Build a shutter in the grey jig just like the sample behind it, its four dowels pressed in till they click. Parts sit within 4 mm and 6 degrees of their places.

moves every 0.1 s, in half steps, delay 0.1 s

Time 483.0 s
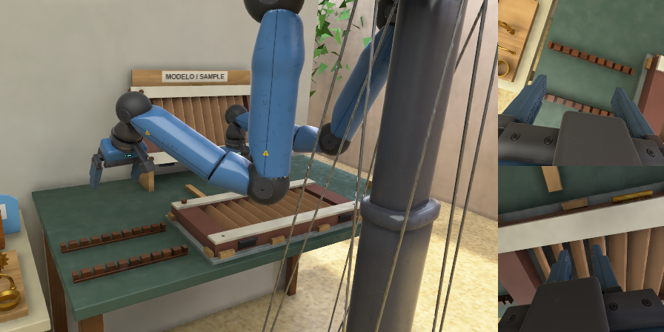C517 R495616571499600500583501555033e564564535 L421587487466585539575500566094e513569450

R597502544
R597500544
R597500544
R597500544
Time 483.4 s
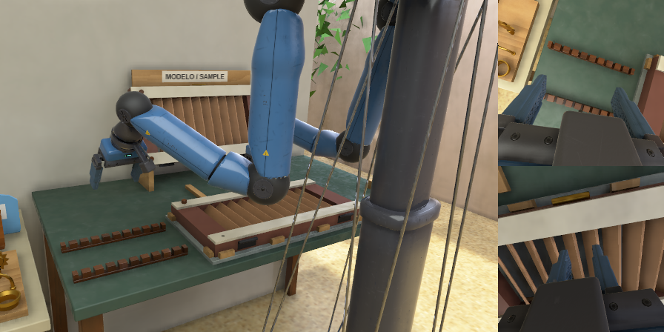C517 R517616581499600500583501555033e578567532 L421587487466585539575500566094e513569450

R597502544
R597502544
R597500544
R597500544
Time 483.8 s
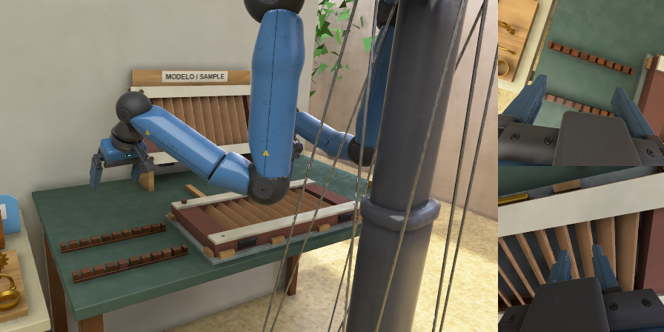C517 R538616590499600500583501555033e586569528 L421587487466585539575500566094e513569450

R597502544
R597500546
R597500546
R597500546
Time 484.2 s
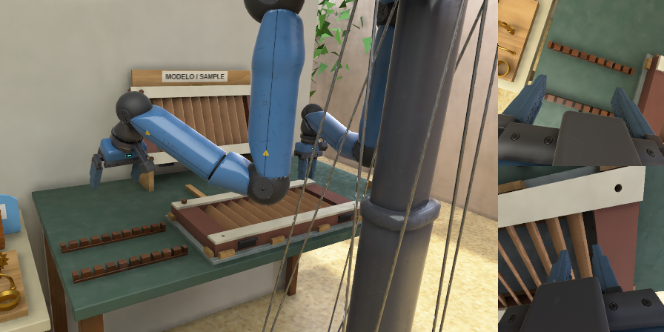C517 R560616600499600500583501555033e590569527 L421587487466585539575500566094e513569450

R597500546
R597500546
R597500546
R597500546
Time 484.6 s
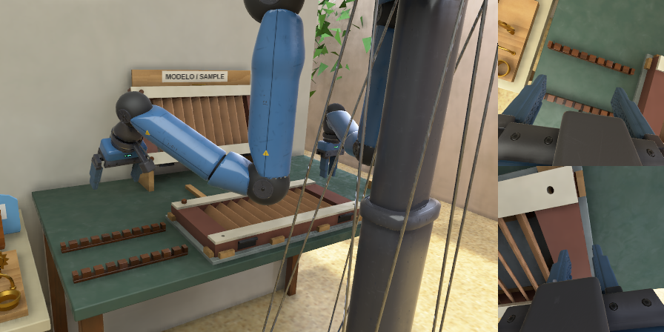C517 R581616610499600500583501555033e591569530 L421587487466585539575500566094e513569450

R597500546
R597500546
R597500546
R597500546
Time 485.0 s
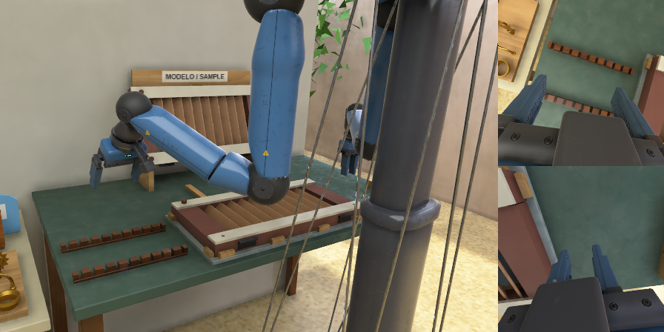C517 R603616619499600500583501555033e594567539 L421587487466585539575500566094e513569450

R599500546
R597500546
R597498544
R597498544
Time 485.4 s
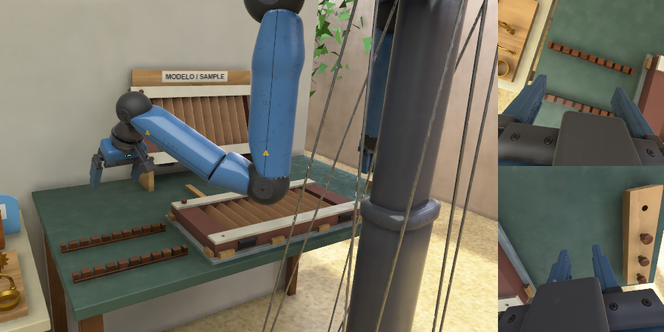C517 R624617629499600500583501555033e601564551 L421587487466585539575500566094e513569450

R593498543
R585498541
R566498529
R543498519
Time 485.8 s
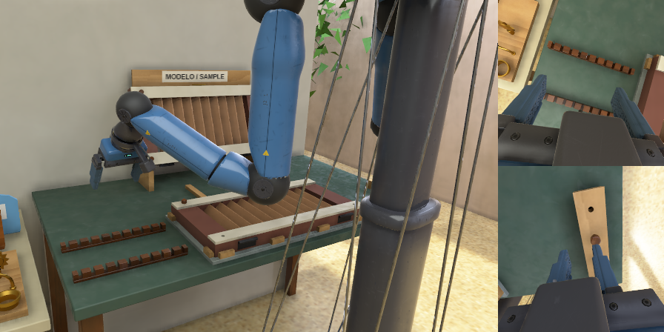C517 R644617638499600500583501555033e611556564 L421587487466585539575500566094e513569450

R521500510
hold
hold
R498498500
